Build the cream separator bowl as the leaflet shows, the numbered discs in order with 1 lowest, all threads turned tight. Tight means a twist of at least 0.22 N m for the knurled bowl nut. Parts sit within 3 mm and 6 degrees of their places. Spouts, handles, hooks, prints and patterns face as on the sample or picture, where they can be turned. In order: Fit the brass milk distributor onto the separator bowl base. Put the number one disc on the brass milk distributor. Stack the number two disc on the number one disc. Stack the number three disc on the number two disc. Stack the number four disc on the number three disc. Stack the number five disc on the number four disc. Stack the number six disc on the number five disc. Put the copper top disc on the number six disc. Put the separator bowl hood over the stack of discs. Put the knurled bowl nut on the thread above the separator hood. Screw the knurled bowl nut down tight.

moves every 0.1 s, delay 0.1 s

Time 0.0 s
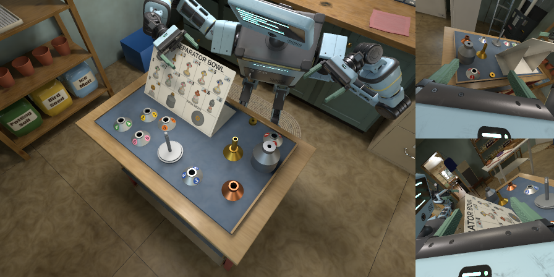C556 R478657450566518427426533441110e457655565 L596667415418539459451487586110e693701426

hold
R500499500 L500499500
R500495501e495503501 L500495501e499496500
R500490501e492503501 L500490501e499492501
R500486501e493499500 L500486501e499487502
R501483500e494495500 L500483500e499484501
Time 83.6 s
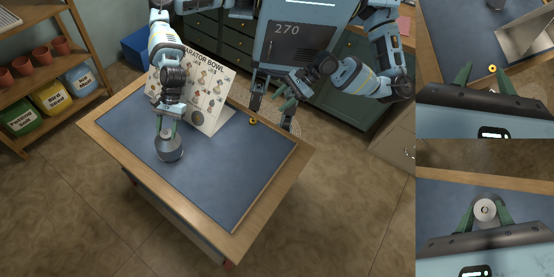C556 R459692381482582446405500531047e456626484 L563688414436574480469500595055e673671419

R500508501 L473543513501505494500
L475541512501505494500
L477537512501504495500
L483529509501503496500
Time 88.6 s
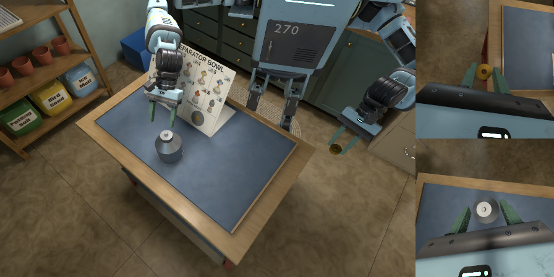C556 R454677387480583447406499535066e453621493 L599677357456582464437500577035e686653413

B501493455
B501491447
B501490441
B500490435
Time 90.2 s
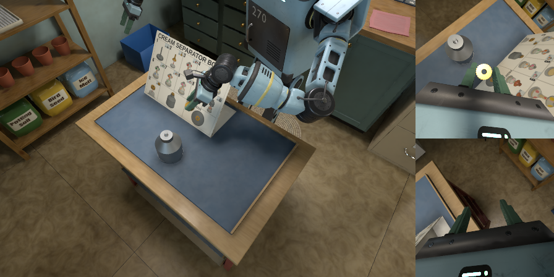C556 R398677533448582478460500592066e473621606 L477677408443582507512500599035e579653384

B500492454
B501493461
L500500500 B501495470
B500497479
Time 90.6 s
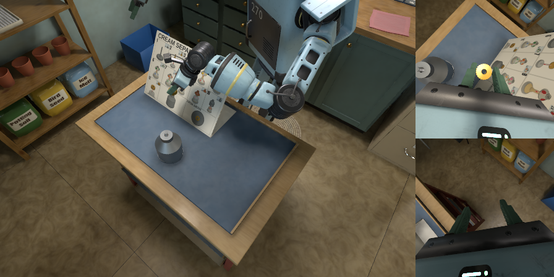C556 R401677565445582486475500597066e488621626 L460677429445582515527500596035e556653389

B500499489
hold
hold
hold
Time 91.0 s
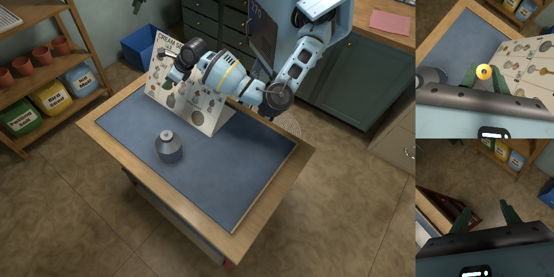C556 R403677571445582488478500598066e490621628 L457677433445582517530500595035e553653390

hold
hold
hold
hold
L500500491500497500500
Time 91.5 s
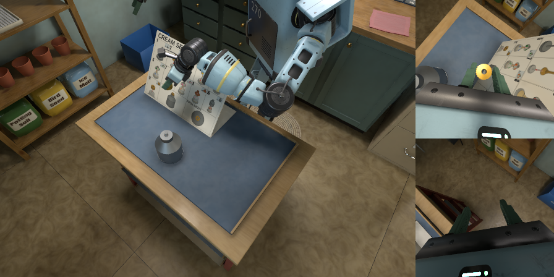C556 R403677570445582488478500598066e490621628 L457677433445582517530500595035e553653390

L500500480500494500500
L501500468500491500500
L501500458500488500500
L501500451500485500500
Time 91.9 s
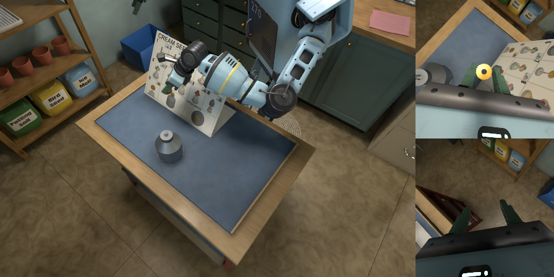C556 R403677571445583488478500598066e490621628 L457677425444582513522500598035e556653388

L501500448500484500500
L501502448499484500500
L502506449499484500500
L502511454500485500500
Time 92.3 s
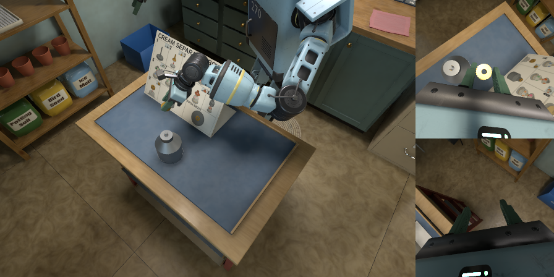C556 R403677570445582488478500598066e490621628 L458677402443582499499500600035e561651384

L501513459500487500500
L501511470499490500500
L501508481499494500500
L500504491500497500500
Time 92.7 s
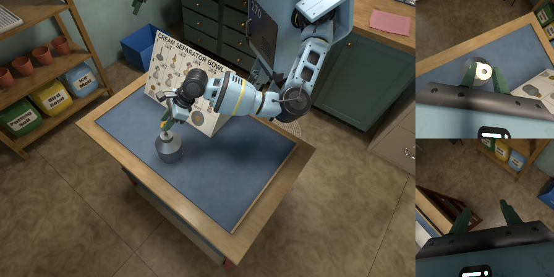C556 R403677570445583488478500598066e490621628 L458683385444582488479501598035e564652383

hold
hold
hold
hold
L500504500
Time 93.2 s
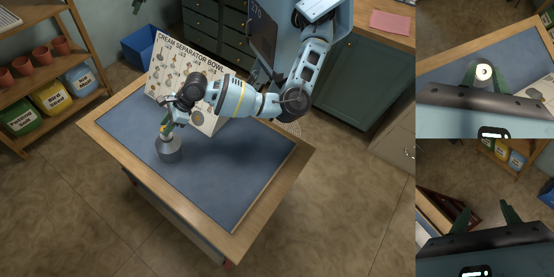C556 R403677570445582488478500598066e490621628 L458684382445582486477501597035e564652383

L499508500
L499509500
L500508500
L500508500
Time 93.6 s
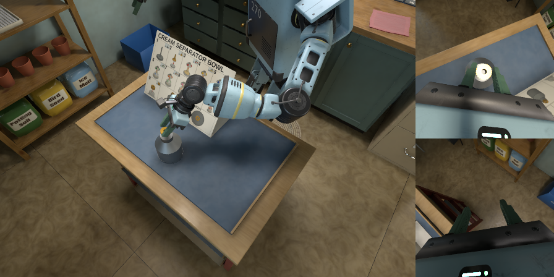C556 R403677570445583488478500598066e490621628 L458687382444582486477501597035e564653384

L500507500
hold
L500503501
hold
hold
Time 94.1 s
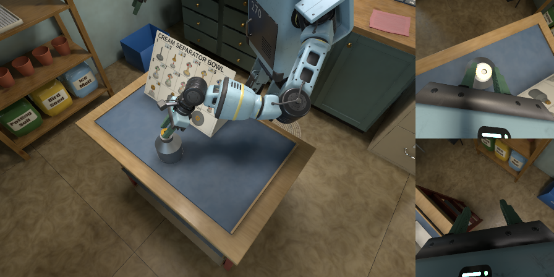C556 R403677570445583488478500598066e490621628 L458688382444582486477501597035e565654384

L500503501500500499520
hold
hold
hold
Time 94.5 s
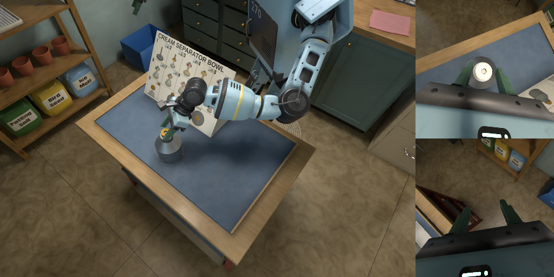C556 R403677571445583488478500598066e490621628 L458689383445582486477501597055e565654384

L500499500
L500500500501500497500
L500501500502500493500
L500502500502500489500
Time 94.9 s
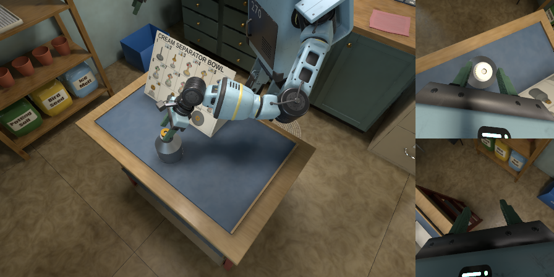C556 R403677570445582488478500598066e490621628 L458689383447584487477500597055e564654384

L501503500503500486500
L501502500504500485500
L502502500504500483500
L502502500504500482500
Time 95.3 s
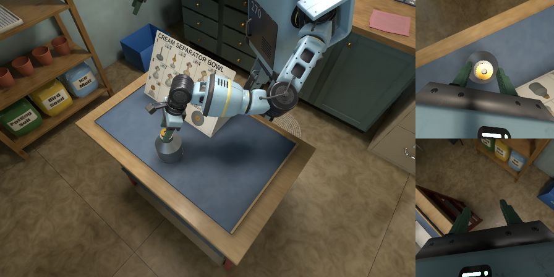C556 R403677571445582488478500598066e490621628 L459690382466594492477500597055e555651388

L501501500504500483500
L502501500503500484500
L502501500503500486500
L501500500503500489500
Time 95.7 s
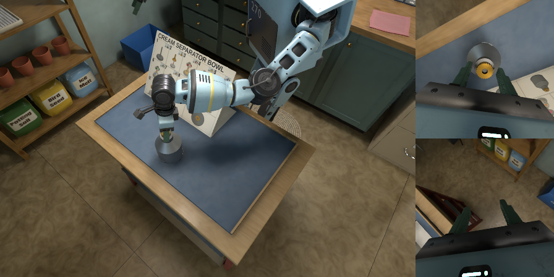C556 R403677571445583488478500598066e490621628 L459691382491600497477501597055e541644396

L501500500502496492500
L501500500501479496500
L500500500500461499500
L500500500499452500500
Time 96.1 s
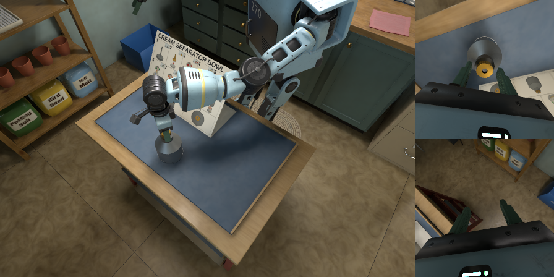C556 R403677571445583488478500598066e490621628 L460691383501600500456500590055e534640403

L500500500499451500500
L500500499500451500500
L500500500500451500500
L500501500500451500500
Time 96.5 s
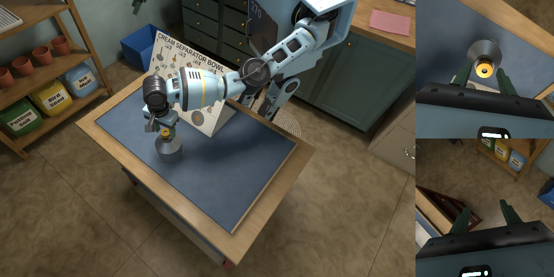C556 R403677570445582488478500598066e490621628 L460691382501600500404501528055e534641403

L500500500500451500500
L500500500500451500500
L500500500500451500500
L500501500500451500500
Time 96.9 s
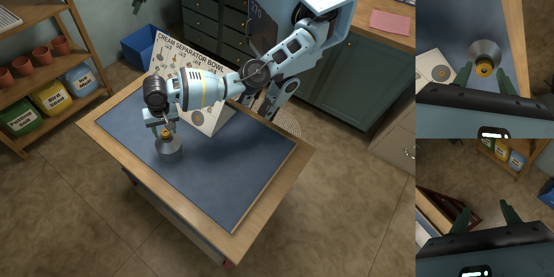C556 R403677570445582488478500598066e490621628 L460691382500600500407500464055e534641403

L500500500500451500500
L500500500500451500500
L500500500500452500500
L500500500500461500500
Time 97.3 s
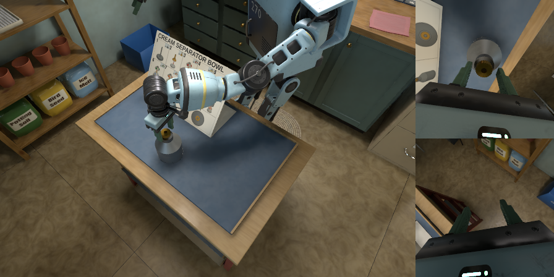C556 R403677571445582488478500598066e490621628 L460691382500600500456500410055e534643404

L500500500500472500500
L500500500500485500500
hold
hold
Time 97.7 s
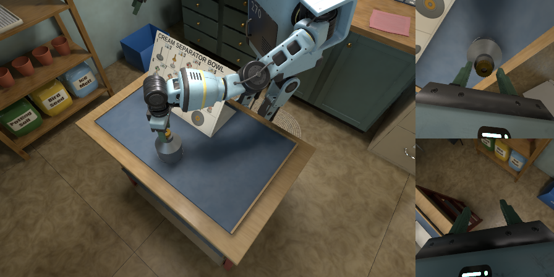C556 R403677571445582488478500598066e490621628 L460691382500600499490499401055e534643404

L500501501
L500501501500500500460
L500501500500500500460
L500500500500500500460
L500500500500500500465
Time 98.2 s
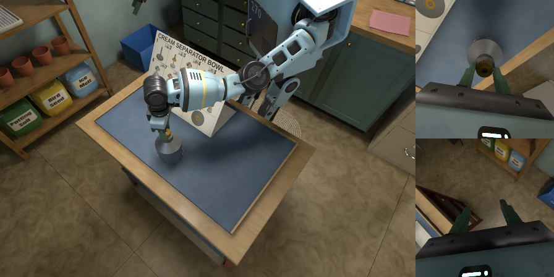C556 R403677571445582488478500598066e490621628 L460691383500600499489499401035e534643404

L500500500500504500500
L500500500500522500500
L500500500500541500500
L500500500500550500500
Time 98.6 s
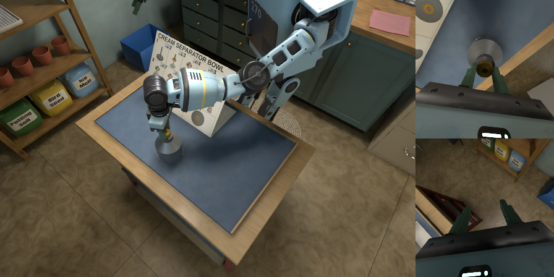C556 R403677570445582488478500598066e490621628 L460691383500600500476500403035e534643404

L500500500500552500500
L500500499500552500500e499500501
L500500499500551500500
L500500499500551500500
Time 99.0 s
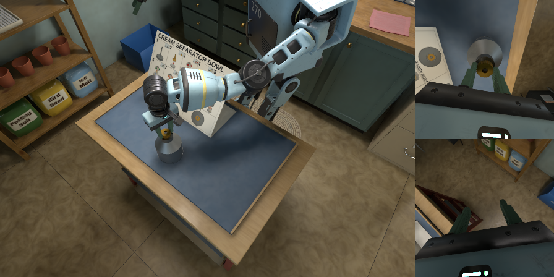C556 R403677571445582488478500598066e490621628 L460691383500600500415500448035e534642403

L500500499500552500500
L500500499500552500500
L500500499500552500500
L500500499500552500500
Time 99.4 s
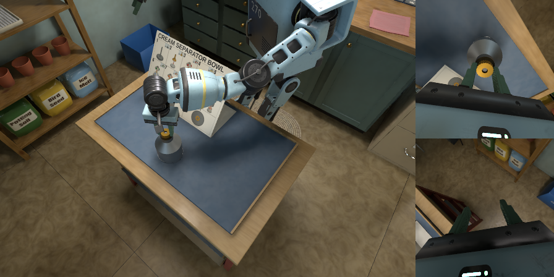C556 R403677571445582488478500598066e490621628 L460691383501600500403501523035e534641403

L499500499500552500500
L499500499500552500500
L499501499500552500500
L499501500500552501500
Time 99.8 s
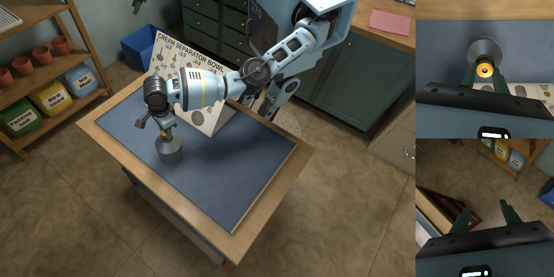C556 R403677571445582488478500598066e490621628 L460691383501600500456501590035e534640403

L499501500500552501500
L499501500500552500500
L499501500500552500500
L499501500500552500500
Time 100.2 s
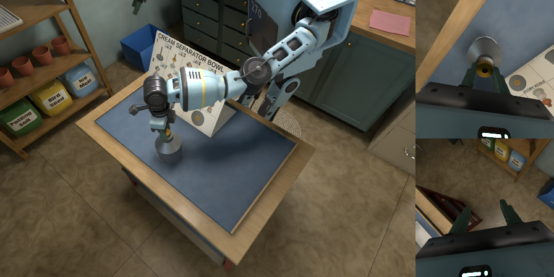C556 R403677570445582488478500598066e490621628 L460691383501600499523500597035e534639402

L499501500500552500500
L499501501500552500500
L499501501500552500500
L499501501500552500500
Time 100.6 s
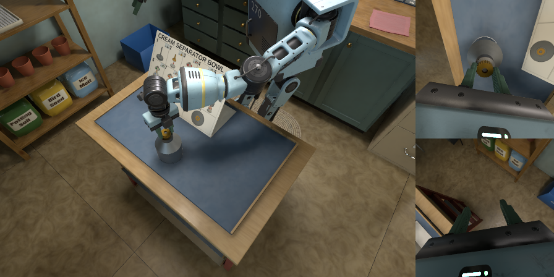C556 R403677570445583488478500598066e490621628 L460691382501600499585500552035e534638402

L499501501501552500500
L500501501501552500500
L500501501500552500500
L500501501500552500500
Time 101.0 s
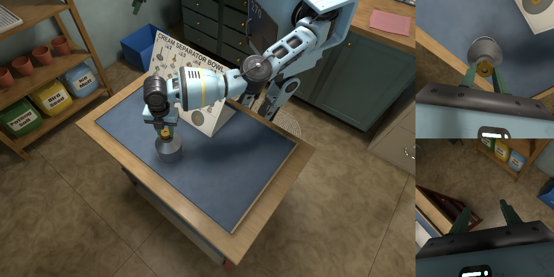C556 R403677570445583488478500598066e490621628 L460691382500600499594499467035e535637401

L500501501501550500500
L500501501500541500500
L500501501500529500500
L500501501501516500500
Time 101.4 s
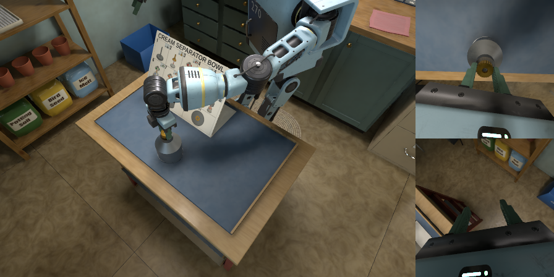C556 R403677571445583488478500598066e490621628 L460691382500600499558499419035e535637401

hold
hold
hold
L500500501500500500520
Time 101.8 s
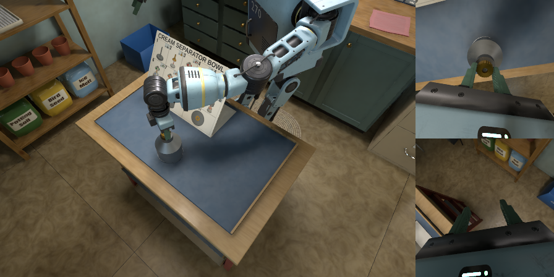C556 R403677570445583488478500598066e490621628 L460691382500600499546499411035e535637401

hold
hold
hold
L501500499501487500500
